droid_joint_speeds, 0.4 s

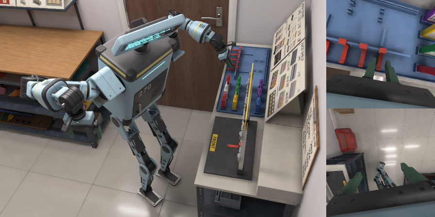R joints 60 128 -20 114 127 -103 62, 220 -508 435, 0 -1 -100, -82 -57 1, 110. L joints 117 133 -121 119 63 -47 20, 205 628 58, 41 19 -89, 41 -91 0, 26. Torso joints 473. Base. Camera 1125 -913 1448, -52 49 -70, 75 65 -10

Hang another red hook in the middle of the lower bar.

[-0.01, 0.00, 0.01, 0.00, 0.00, 0.00, 0.01, 0.00, 0.06, -0.09, -0.13, -0.10, -0.05, 0.07, 0.03, 0.77, 0.000, 0.000, 0.000, 0.000]
